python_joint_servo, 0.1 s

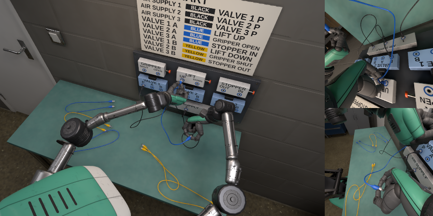R joints 111 41 -81 62 124 -103 -16, 531 -206 223, -59 3 -81, 45 84 -30, 2, tips 18 34 106, 19 57 107, 7 45 64, -10 43 56, -22 41 51. L joints 109 5 -72 68 51 -62 -95, 713 -97 339, 100 -1 1, 0 58 81, 3, tips 14 -33 125, 24 -53 126, 6 -49 124, -10 -40 66, -22 -39 59. Torso joints 181. Base. Camera 39 -258 1104, 56 20 -80, 33 -94 -1
right.servo_j([1.932, 0.718, -1.417, 1.075, 2.171, -1.802, -0.287])
right.gripper.move(0.002)
right.move_thumb(0.018, 0.034, 0.106)
right.move_index(0.019, 0.057, 0.107)
right.move_middle(0.007, 0.045, 0.064)
right.move_ring(-0.010, 0.043, 0.056)
right.move_little(-0.022, 0.041, 0.051)
left.servo_j([1.908, 0.091, -1.259, 1.195, 0.887, -1.087, -1.659])
left.gripper.move(0.003)
left.move_thumb(0.014, -0.033, 0.125)
left.move_index(0.024, -0.053, 0.126)
left.move_middle(0.006, -0.049, 0.124)
left.move_ring(-0.010, -0.040, 0.066)
left.move_little(-0.022, -0.039, 0.059)
torso.move(0.181)
base.move(0.000, 0.000, 0.000)

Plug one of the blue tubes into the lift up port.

right.servo_j([1.932, 0.714, -1.417, 1.066, 2.170, -1.804, -0.291])
right.gripper.move(0.000)
right.move_thumb(0.018, 0.036, 0.105)
right.move_index(0.019, 0.053, 0.105)
right.move_ring(-0.011, 0.043, 0.056)
right.move_little(-0.021, 0.041, 0.052)
left.servo_j([1.907, 0.081, -1.258, 1.164, 0.893, -1.074, -1.677])
left.gripper.move(0.000)
left.move_thumb(0.015, -0.042, 0.123)
left.move_index(0.023, -0.048, 0.124)
left.move_middle(0.006, -0.048, 0.124)
left.move_ring(-0.010, -0.040, 0.063)
left.move_little(-0.021, -0.039, 0.056)
